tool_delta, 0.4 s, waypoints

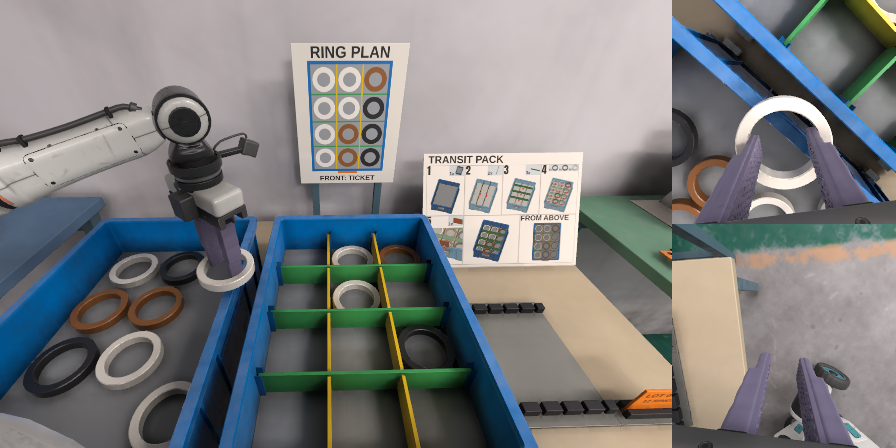R 520 337 -22, 1 100 0, -19 0 -98, 28. L -195 368 389, 0 100 0, 79 0 -61, 47. Base. Camera 1291, 0 58 81, 100 0 0

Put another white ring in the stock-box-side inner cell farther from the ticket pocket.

R500500500500500500500 L568567503500500500504 B500500500
